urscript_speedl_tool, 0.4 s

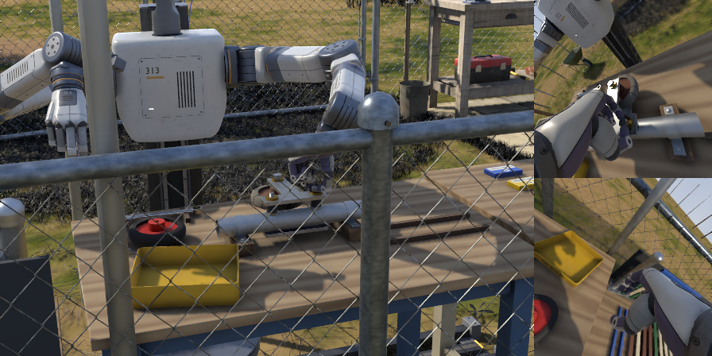R -377 429 1442, 0 100 0, 17 0 -99, 48, tips 15 15 124, 24 78 125, 6 79 125, -10 40 66, -21 39 60. L 90 548 1552, 1 100 0, 65 0 -76, 4, tips 18 -32 106, 18 -60 108, 6 -43 70, -10 -40 62, -21 -39 56. Base. Camera 651, -1 31 95, 100 2 0

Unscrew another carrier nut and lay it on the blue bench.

speedl(in_tool([0.000, 0.000, 0.000, 0.00, 0.00, 0.00]), a=5) # right
rq_move(126) # right
set_thumb([0.000, 0.000, 0.000]) # right
set_index([0.000, 0.000, 0.000]) # right
set_middle([0.000, 0.000, 0.000]) # right
set_ring([0.000, 0.000, 0.000]) # right
set_little([0.000, 0.000, 0.000]) # right
speedl(in_tool([0.001, 0.005, -0.001, 0.00, -0.01, -2.24]), a=5) # left
rq_move(255) # left
set_thumb([0.000, 0.000, 0.000]) # left
set_index([0.000, 0.000, 0.000]) # left
set_middle([0.000, 0.000, -0.007]) # left
set_ring([0.000, 0.000, -0.003]) # left
set_little([-0.002, 0.000, -0.004]) # left
set_base([0.000, 0.000, 0.000])
